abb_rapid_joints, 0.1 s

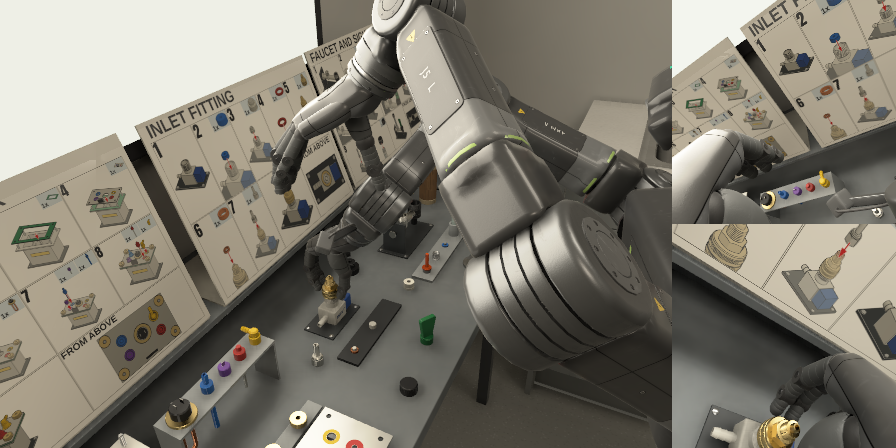R joints 123 17 -110 93 -102 86 -77, 556 -70 74, 0 -1 -100, 87 -49 0, 33, tips 17 23 125, 24 70 125, 7 71 125, -10 42 56, -22 41 51. L joints 139 20 -85 76 93 -98 56, 500 67 350, 0 0 -100, -100 0 0, 96, tips 15 12 123, 21 -106 124, 4 -106 125, -13 -107 122, -28 -104 102. Torso joints 223. Base. Camera 340 647 638, 23 -83 -51, -97 -23 -6
T_ROB_R: MoveAbsJ [122.5,17.1,-109.9,92.6,-101.7,85.7,-77.1], vmax, fine, tool0;
T_ROB_R: g_MoveTo 32.9;
T_ROB_R: Set_thumb [16.5,22.8,124.7];
T_ROB_R: Set_index [24.4,70.2,125.1];
T_ROB_R: Set_middle [6.6,71.1,125.5];
T_ROB_R: Set_ring [-10.4,42.3,56.1];
T_ROB_R: Set_little [-21.8,41.4,51.2];
T_ROB_L: MoveAbsJ [138.6,20.4,-84.8,75.9,93.2,-98.1,56.0], vmax, fine, tool0;
T_ROB_L: g_MoveTo 96.0;
T_ROB_L: Set_thumb [15.1,12.0,123.1];
T_ROB_L: Set_index [21.1,-105.6,124.2];
T_ROB_L: Set_middle [4.0,-106.2,125.3];
T_ROB_L: Set_ring [-12.5,-106.9,121.5];
T_ROB_L: Set_little [-28.1,-104.4,102.2];
Set_torso [222.7];
Set_base [0.0,0.0,0.0];

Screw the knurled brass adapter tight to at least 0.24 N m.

T_ROB_R: MoveAbsJ [121.0,26.9,-107.4,99.1,-105.2,69.8,-103.5], vmax, fine, tool0;
T_ROB_R: g_MoveTo 33.0;
T_ROB_R: Set_thumb [16.2,22.4,124.7];
T_ROB_R: Set_index [24.4,70.1,125.5];
T_ROB_R: Set_middle [6.5,71.2,125.5];
T_ROB_R: Set_ring [-10.4,41.3,59.1];
T_ROB_R: Set_little [-21.3,39.4,53.7];
Set_base [0.1,0.0,0.0];
